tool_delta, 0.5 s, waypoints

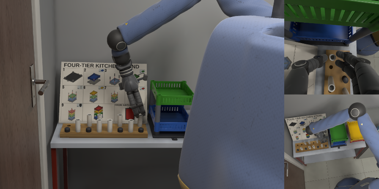R 14 548 1409, 34 94 -3, 7 -6 -100, 23, tips 0 -24 177, 15 22 178, -15 22 178. Camera 641, 2 31 95, 100 -5 0

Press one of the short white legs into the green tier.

R492499524500500500477t500510500i500493500m500491500
